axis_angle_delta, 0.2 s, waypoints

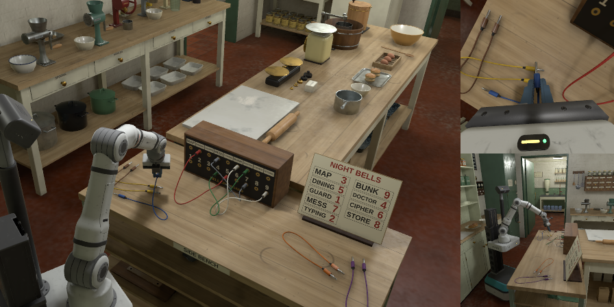R 531 374 103, 19 31 -93, 84 -55 -1, 13. Base. Camera -282 -1109 1297, 53 65 -54, 80 -60 6

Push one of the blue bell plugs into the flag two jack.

position: 3.5 -0.6 1.2; rotation: 0.28 -0.26 -0.92 14.2; gripper: 0.0
